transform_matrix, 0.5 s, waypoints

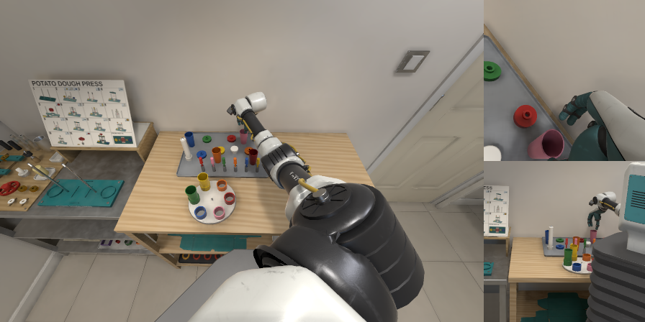R 566 -572 114, 0 1 -100, 91 -42 0, 55, tips 15 12 124, 24 81 125, 6 82 125, -10 40 66, -22 39 59. Base. Head -44 50. Camera 48 -60 710, 46 -45 -77, -70 -72 0
matrix: 0.418 0.909 -0.002 0.566 0.909 -0.418 0.007 -0.572 0.005 -0.004 -1.000 0.114; gripper: 0.055; thumb: 0.015 0.012 0.124; index: 0.024 0.081 0.125; middle: 0.006 0.082 0.125; ring: -0.010 0.040 0.066; little: -0.022 0.039 0.059
base: 0.000 0.000 0.000
head: -0.771 0.868

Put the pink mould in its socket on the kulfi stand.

matrix: 0.419 0.908 -0.002 0.566 0.908 -0.419 -0.001 -0.575 -0.002 -0.001 -1.000 0.114; gripper: 0.056; middle: 0.006 0.083 0.125; ring: -0.010 0.040 0.065; little: -0.021 0.039 0.059
base: 0.000 0.000 0.001
head: -0.761 0.861
